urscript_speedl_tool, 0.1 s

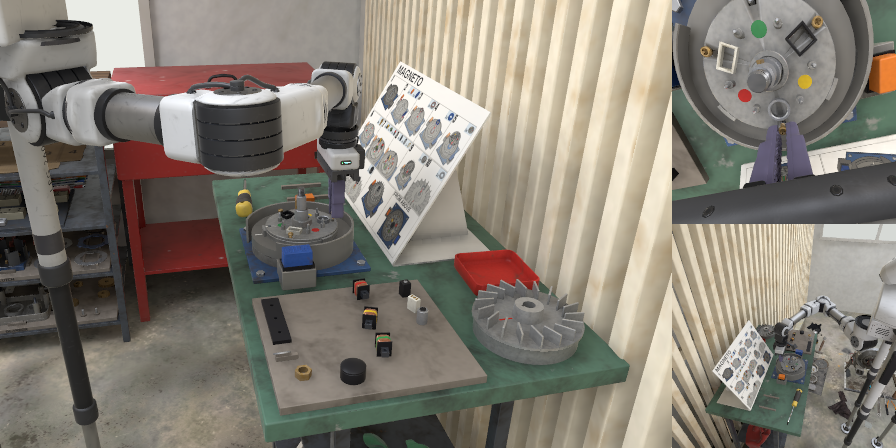R 10 455 1024, 0 100 0, -25 0 97, 8. Base. Camera 519, 1 43 90, 100 -2 0

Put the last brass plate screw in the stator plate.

speedl(in_tool([0.001, 0.001, 0.016, 0.00, 0.00, 0.00]), a=5)
rq_move(255)
set_base([0.000, 0.000, 0.00])
